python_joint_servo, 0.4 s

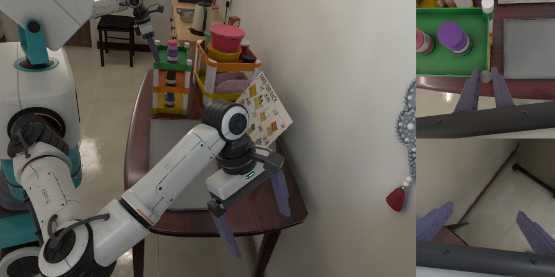R joints 121 85 -90 102 -102 105 -89, 427 -546 1110, 33 -26 -91, -94 -22 -27, 128. L joints 104 71 -85 89 -89 89 9, 528 442 1059, 35 -6 -93, -17 -99 0, 23. Torso joints 346. Base. Camera 94 -864 1626, 41 71 -58, 90 -42 12
right.servo_j([2.109, 1.480, -1.571, 1.783, -1.776, 1.827, -1.553])
right.gripper.move(0.128)
left.servo_j([1.822, 1.247, -1.477, 1.556, -1.549, 1.545, 0.149])
left.gripper.move(0.023)
torso.move(0.346)
base.move(0.000, 0.000, 0.000)

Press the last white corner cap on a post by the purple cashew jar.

left.servo_j([1.822, 1.241, -1.479, 1.553, -1.549, 1.554, 0.153])
left.gripper.move(0.038)
